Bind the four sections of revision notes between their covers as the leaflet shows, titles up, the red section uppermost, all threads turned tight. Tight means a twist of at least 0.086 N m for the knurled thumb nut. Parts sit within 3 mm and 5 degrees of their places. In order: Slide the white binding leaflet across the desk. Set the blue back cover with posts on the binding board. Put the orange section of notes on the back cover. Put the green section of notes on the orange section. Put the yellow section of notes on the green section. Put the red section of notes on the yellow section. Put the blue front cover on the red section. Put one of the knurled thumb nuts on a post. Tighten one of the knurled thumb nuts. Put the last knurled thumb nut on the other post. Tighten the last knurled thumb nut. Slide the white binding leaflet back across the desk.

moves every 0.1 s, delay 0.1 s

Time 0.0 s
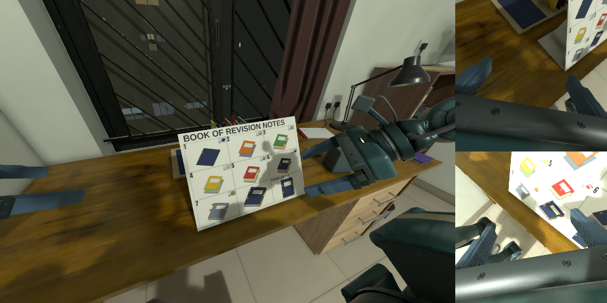C534 R542557314429566525529495596110e627535243 L424549297531563572590506457110e370564215

hold
R500498500 L500498500
R500492500e500491500 L500491500e500491500
R500483500e500482500 L500483500e500483499
R500476500e500477500 L500476500e500477500
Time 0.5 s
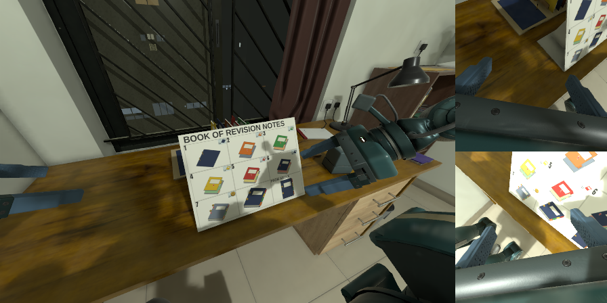C534 R542557314429566525529495596110e627535243 L424549297531563572590506457110e370564215

R500473500e500478501 L500473500e500476503
R500473500e500478501 L500473500e500476504
R500476500e500478500 L500477500e500477501
R500479500e500478500 L500480500e500479499
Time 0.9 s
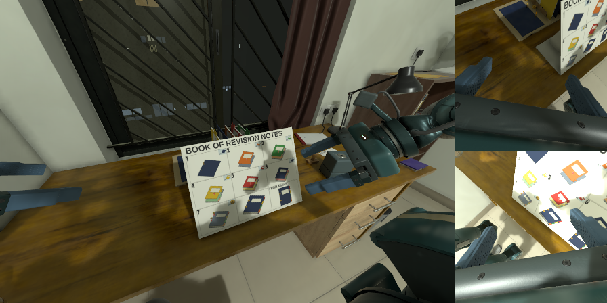C534 R542555314429566525529495596110e627535243 L424547297531563572590506457110e370563216

R500480500e500478500 L500479500e500479499
R500481500e500478499 L500480500e500479498
R500487500e500480498 L500487500e500483495
hold
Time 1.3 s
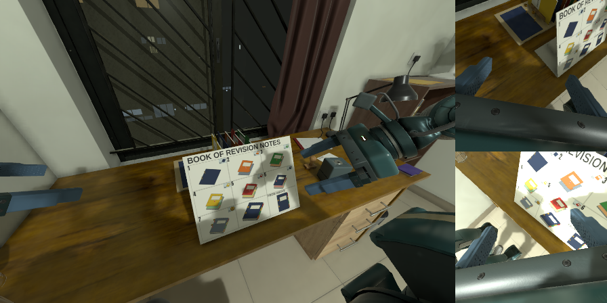C534 R542557314429566525529495596110e627535243 L424549297531563571590506457110e370564215

hold
hold
hold
hold
B500499501
